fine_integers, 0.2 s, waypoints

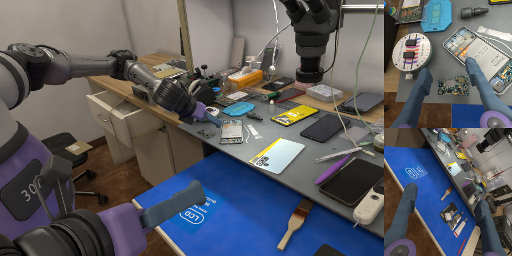R 472 -114 200, 30 86 -41, 90 -11 43, 100. L 476 434 45, 41 59 -70, 82 -57 0, 60. Camera 585 -378 455, -18 87 -47, 98 13 -13
47249,-11417,19998,-15303,-17875,-14151,10000,47595,43358,4453,-23003,-12110,-9749,5952

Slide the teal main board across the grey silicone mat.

47251,-11398,19995,-15304,-17875,-14150,10000,47956,43705,3853,-23012,-12114,-9755,1952
